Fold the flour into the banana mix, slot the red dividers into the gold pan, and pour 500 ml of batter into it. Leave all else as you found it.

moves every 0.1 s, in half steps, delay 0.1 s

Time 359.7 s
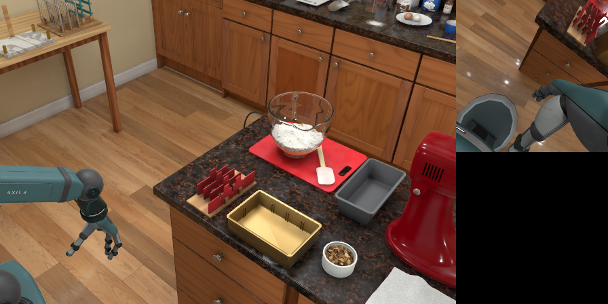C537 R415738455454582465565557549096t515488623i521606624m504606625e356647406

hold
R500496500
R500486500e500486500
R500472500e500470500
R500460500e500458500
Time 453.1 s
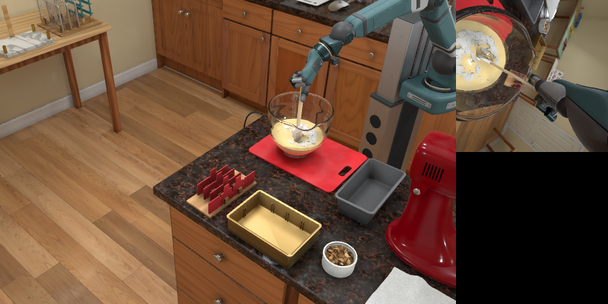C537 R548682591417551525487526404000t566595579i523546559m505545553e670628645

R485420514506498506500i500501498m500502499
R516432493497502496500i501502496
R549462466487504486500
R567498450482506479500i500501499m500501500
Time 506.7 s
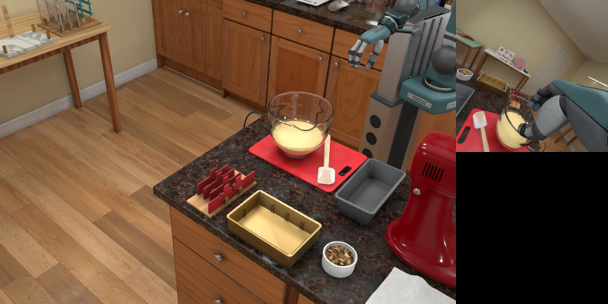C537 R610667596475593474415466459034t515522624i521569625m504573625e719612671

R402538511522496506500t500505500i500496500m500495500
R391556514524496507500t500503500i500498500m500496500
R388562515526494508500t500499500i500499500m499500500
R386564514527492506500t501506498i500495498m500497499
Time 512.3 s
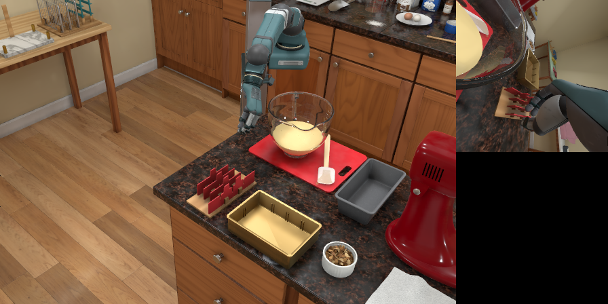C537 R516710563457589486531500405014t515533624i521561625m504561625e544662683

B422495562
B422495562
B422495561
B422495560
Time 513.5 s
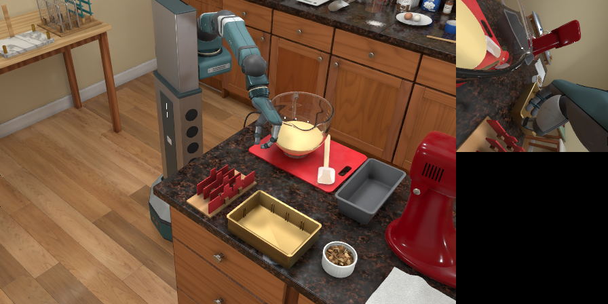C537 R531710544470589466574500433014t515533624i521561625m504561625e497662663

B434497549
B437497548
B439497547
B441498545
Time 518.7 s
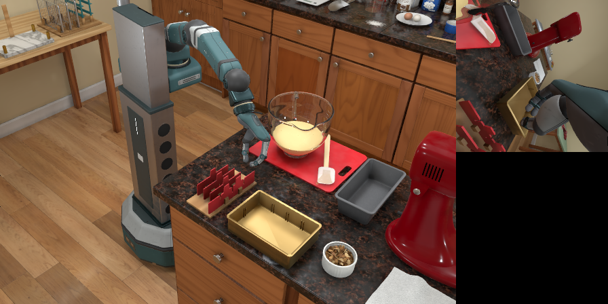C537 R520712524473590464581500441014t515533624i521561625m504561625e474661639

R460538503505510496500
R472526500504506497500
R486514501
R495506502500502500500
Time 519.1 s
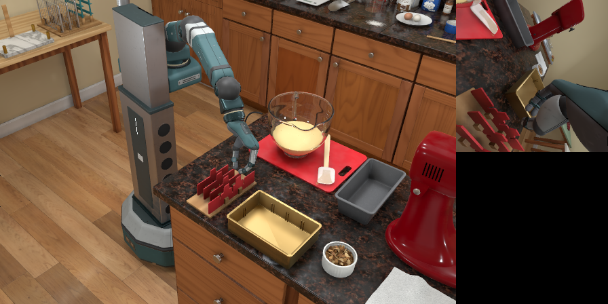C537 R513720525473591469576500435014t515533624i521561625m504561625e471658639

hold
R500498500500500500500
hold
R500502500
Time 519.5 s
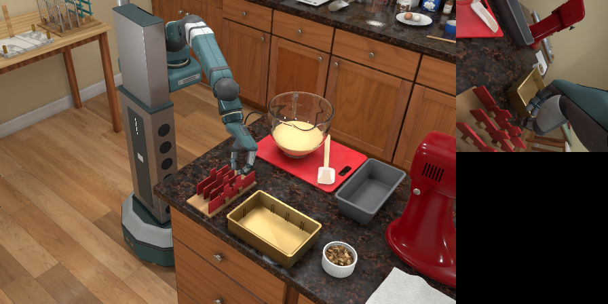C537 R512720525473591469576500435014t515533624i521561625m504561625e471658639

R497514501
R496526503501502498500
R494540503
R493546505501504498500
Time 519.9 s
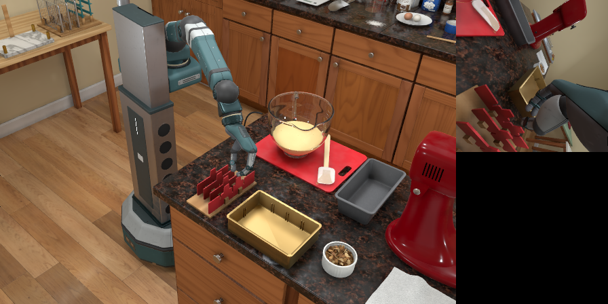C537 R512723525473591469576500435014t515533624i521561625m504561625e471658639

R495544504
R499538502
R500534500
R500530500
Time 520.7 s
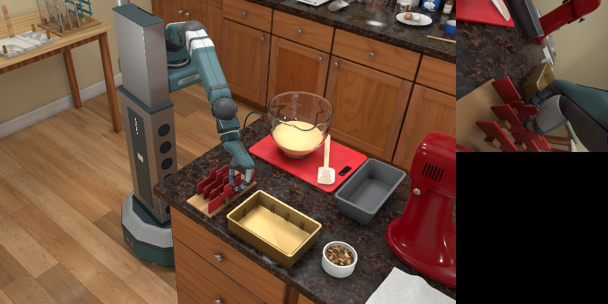C537 R511738526474592470575500433014t515533624i521561625m504561625e471662637

hold
R500502500t500504500i500496500m500496500
hold
Ri500496500m500496500
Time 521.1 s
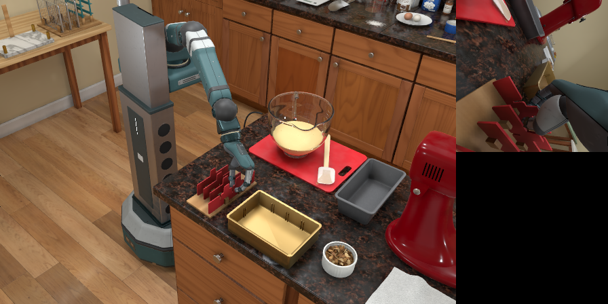C537 R511738526474592470575500433012t515534624i521561625m504561625e471662637

R500500500500500500500t500503500i500495500m500496500
Rt500503500m500496500
Rt500503500i500495500m500496500
Rt500499500i500495500m500496500
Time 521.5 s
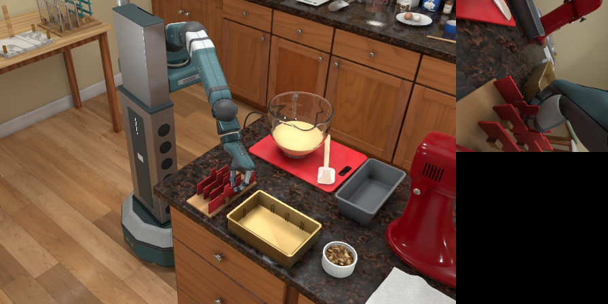C537 R511739526474592470575500433003t515538624i521555625m504555625e471662637

Rt500502499i500498499m500500499
Rt501508497i500496498m500499499
Rt502515495i499493496m500498498
Rt502515494i499492496m500496498
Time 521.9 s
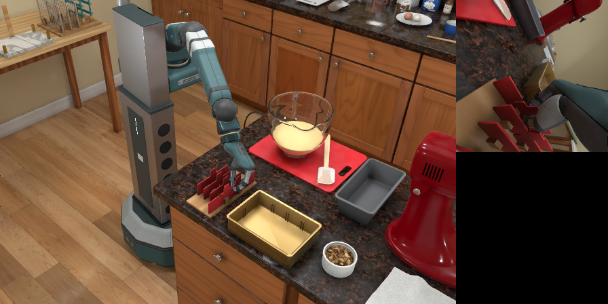C537 R511739526474592470575500433000t515538624i521553625m504554625e471662637

Rt501514495
hold
Ri499491497m501495498
hold
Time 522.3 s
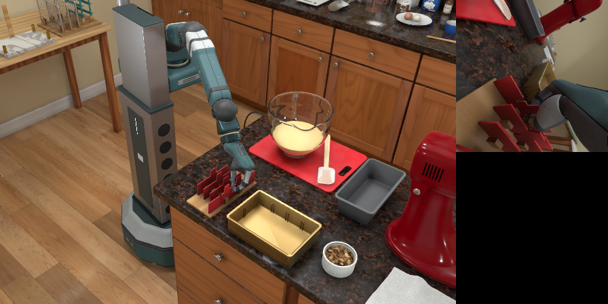C537 R511739526474592470575500433000t515540623i521553625m504554624e471662637

R500492500
R500480500
R500466500
R500456500
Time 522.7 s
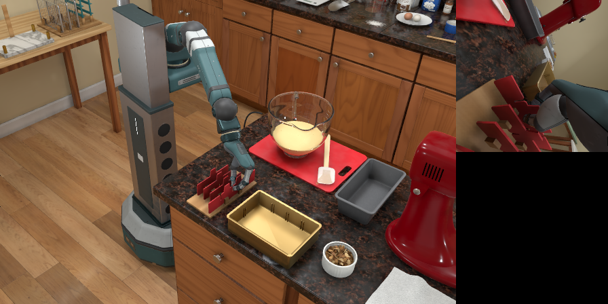C537 R511737526474592470575500433000t515540623i520553625m505554625e471662637

R500444500
R499428502
R499424511
R498440524
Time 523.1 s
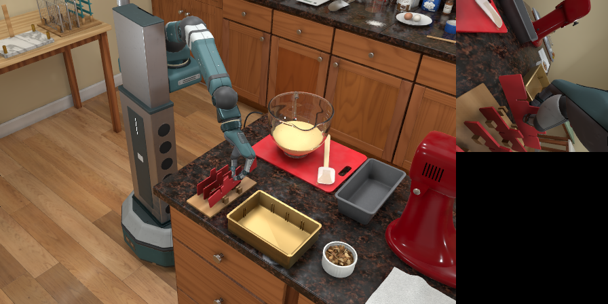C537 R511725526474592470575500433000t515540623i520553625m505554625e471657639

R499460550498498499500
R501472583498496499500
R499476612497494498500
R498478625497494498500
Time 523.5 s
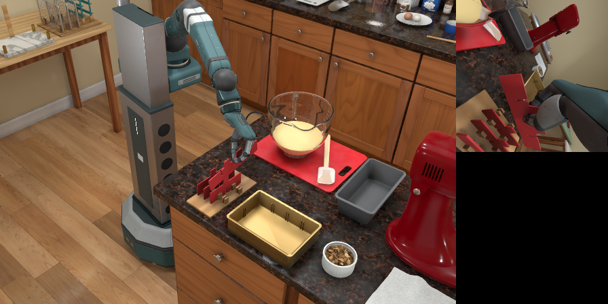C537 R511716536475592469576498435000t515540623i520553625m505554625e469644648

R499480628497492498500
R501480629498492499500
R500480626499492497500
R500480622499492497500
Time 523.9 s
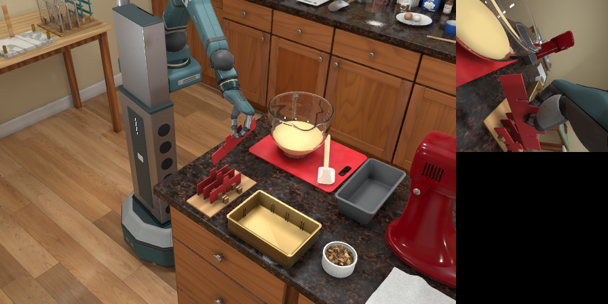C537 R512711562479591464579494439000t515540623i520553625m505554625e464625668

R501484599499492497500
R502490570500494500500
R502496538
hold
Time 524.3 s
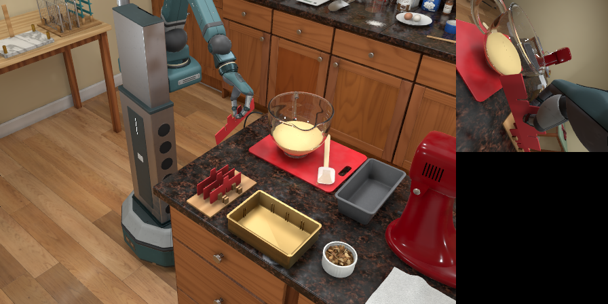C537 R512708584482590461583492444000t515540623i520553625m505554625e458617685

hold
R502500501
R502500501500500500500
hold
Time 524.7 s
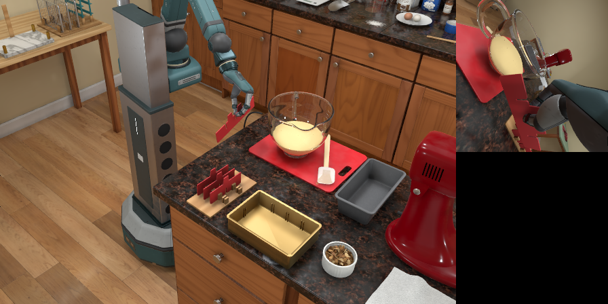C537 R512708585482591462583492444000t515540623i520553625m505554625e458617685

B499500501
B497500503
B493500505
Rt502512496i500491496 B488500508
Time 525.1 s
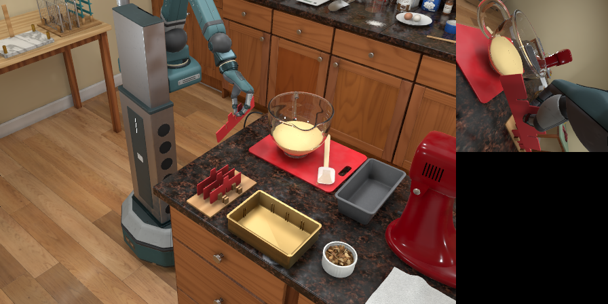C537 R512708585483591461583492445000t515540623i520553625m505554625e458617685

B484500512
B480500515
B476500518
B472499520
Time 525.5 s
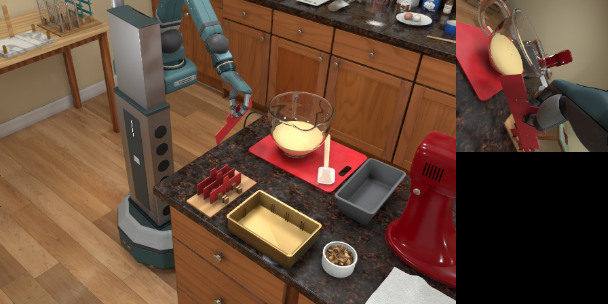C537 R510708582484591461585492447000t515540624i521553625m505554625e452617680

B469499523
B465499524
B462499526
R500498500 B458499529
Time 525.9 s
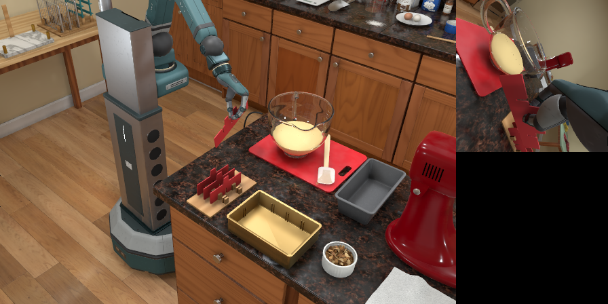C537 R508708579486591460587492452000t515540624i521553625m505554625e445617674

B454498531
B451498533
B448498534
B445498535
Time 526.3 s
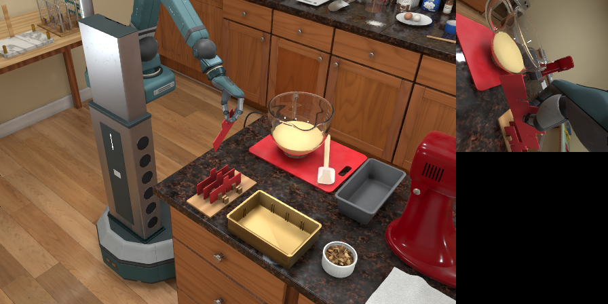C537 R505708574490591459591492460000t515540624i521553625m505554625e433616663

B442498538
R500500500 B439498540
B437497542
B435497544
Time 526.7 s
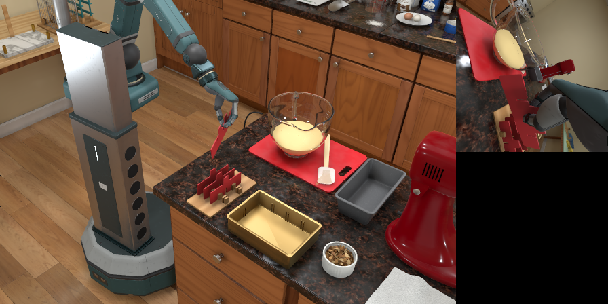C537 R500708565495591458596492472000t515540624i521553625m505554625e417616641

B433497544
B430497545
B428497547
B427496548
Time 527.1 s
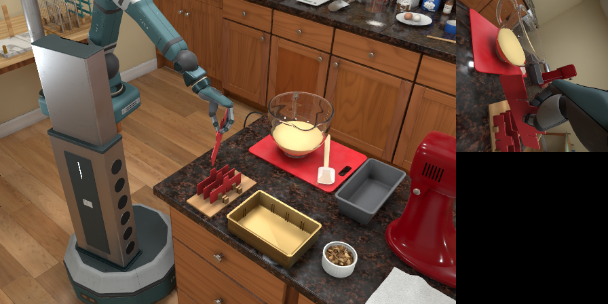C537 R498708557500591458598492484000t515540624i521553625m505554625e407616626

B426496549
B424496549
B423496549
B423496551
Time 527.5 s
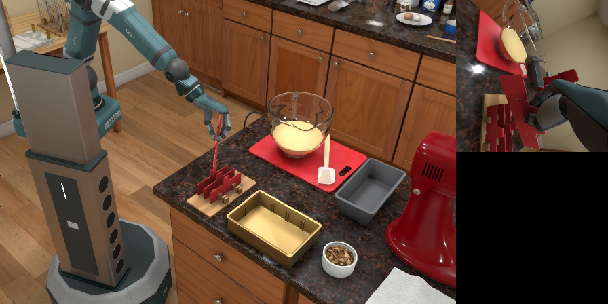C537 R495708546506591458600492498000t515540624i521553625m505554625e396616601

B422496551
B421496551
B421496551
B421496551
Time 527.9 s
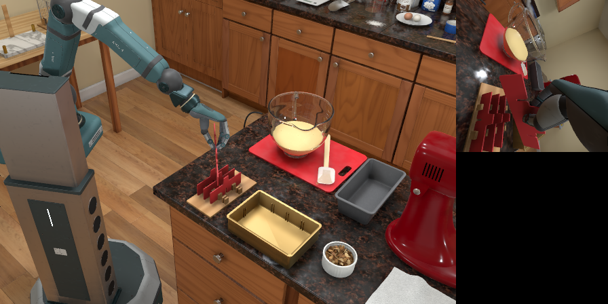C537 R495708534513591460599492513000t515540624i521553625m505554625e388616573

B422496551
B423496551
B423496551
B424496550
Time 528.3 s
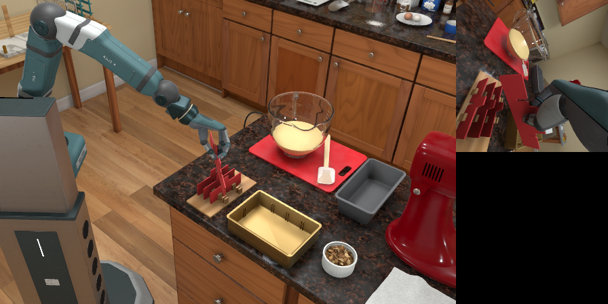C537 R496708523519591462596492528000t515540624i521553625m505554625e384616545

B424496549
B426496548
B428496547
B430496546
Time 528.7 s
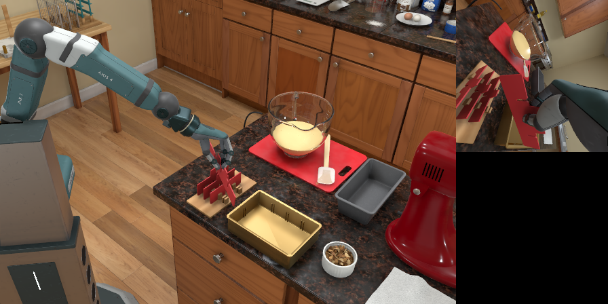C537 R499708512524591465590492542000t515540624i521553625m505554625e385616517

B431497544
B433497542
B435497541
B438497540
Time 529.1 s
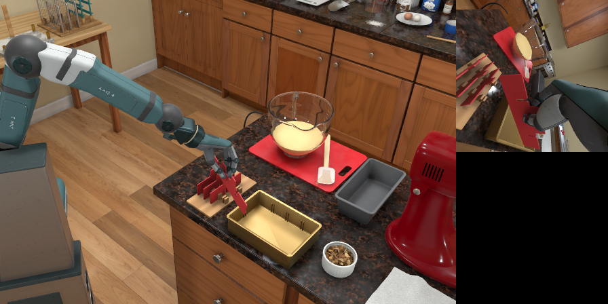C537 R504708501529591469583492556000t515540624i521553625m505554625e391616486

B441497537
B443498535
B446498532
B449498531
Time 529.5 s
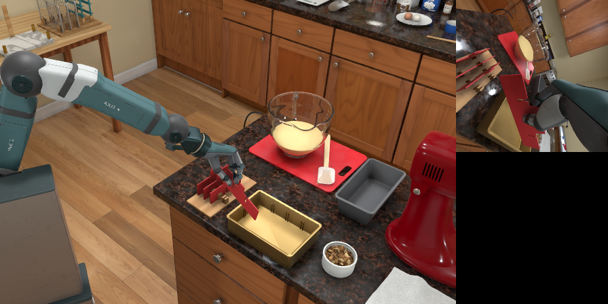C537 R508708495532591473576492564000t515540624i521553625m505554625e396616471

Rt501512496i500492497m500494497 B453498529
B456499526
R500500500 B459499524
B463499522
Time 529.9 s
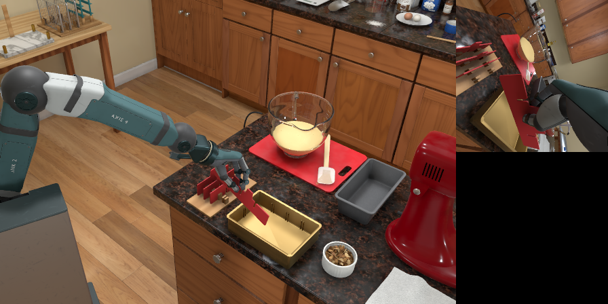C537 R512708489535591476570492571000t516540624i522553625m504553625e404616454

B467499520
B470500516
R500500500 B474500514
B478500513
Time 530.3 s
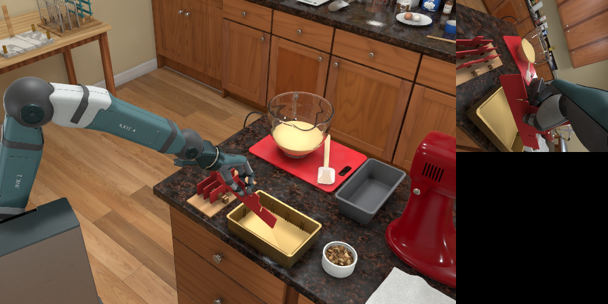C537 R516708485536591478565492576000t516540624i522553625m504553625e410616443

B482500512
B485500509
B490500507
B494500505
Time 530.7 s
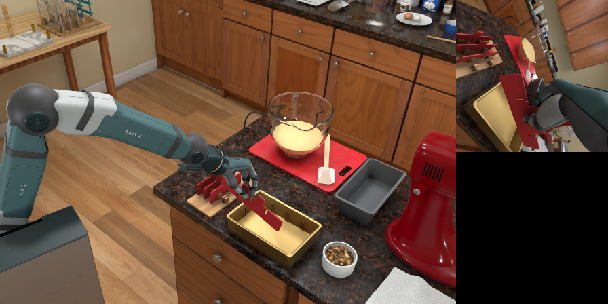C537 R518708482537591479563492578000t516540624i522553625m504553625e414617437

hold
hold
R502500501 B500500500
R507504504
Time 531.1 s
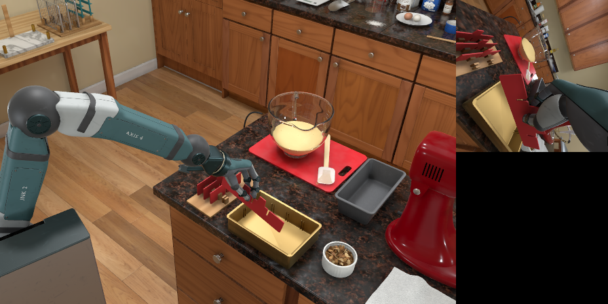C537 R519708481537591479562492578000t516540624i522553625m504553625e414617436

R518512508
R535522515502502501500
R547530522
R553534525503502499500
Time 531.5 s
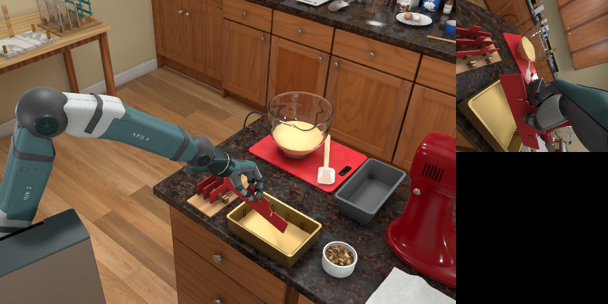C537 R523710483536591480563492577000t516540624i522553625m504553625e419618438

R551532524
R539524517
R525516512
R512506507
